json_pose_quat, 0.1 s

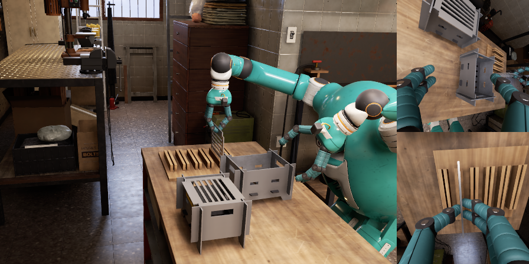R 536 -127 139, 2 0 -100, 100 -1 2, 0, tips 0 -9 144, 12 4 146, -12 5 145. L 461 296 190, 53 -44 -72, 10 -81 57, 99, tips 0 59 146, 12 -58 146, -12 -57 147. Base. Camera 952 1127 571, -25 -91 -32, -97 26 3
{"right": {"position": [0.536, -0.127, 0.139], "rotation": [0.009, 0.712, 0.702, 0.006], "gripper": 0.000, "thumb": [0.000, -0.009, 0.144], "index": [0.012, 0.004, 0.146], "middle": [-0.012, 0.005, 0.145]}, "left": {"position": [0.461, 0.296, 0.190], "rotation": [0.275, 0.919, 0.131, 0.250], "gripper": 0.099, "thumb": [0.000, 0.059, 0.146], "index": [0.012, -0.058, 0.146], "middle": [-0.012, -0.057, 0.147]}, "base": [0.000, 0.000, 0.000]}

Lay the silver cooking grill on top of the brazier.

{"right": {"position": [0.536, -0.126, 0.151], "gripper": 0.001, "thumb": [0.000, 0.018, 0.127], "index": [0.012, -0.020, 0.132], "middle": [-0.012, -0.016, 0.133]}, "left": {"gripper": 0.100, "index": [0.012, -0.058, 0.147], "middle": [-0.012, -0.058, 0.147]}}
